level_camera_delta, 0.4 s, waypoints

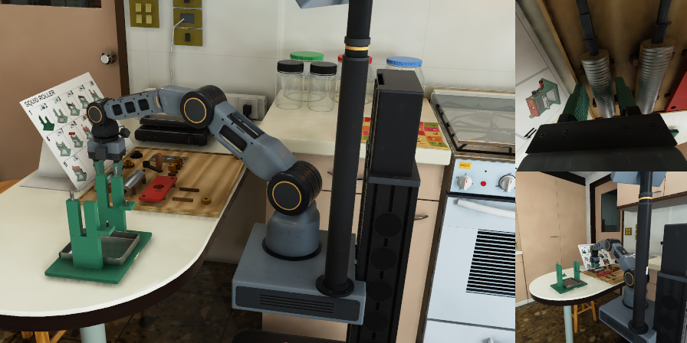R -429 625 1499, 1 100 0, 99 -1 -15, 44. Base. Camera 1436, 1 38 93, 100 -2 0

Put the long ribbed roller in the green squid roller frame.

R500521499500500500500 B500500500
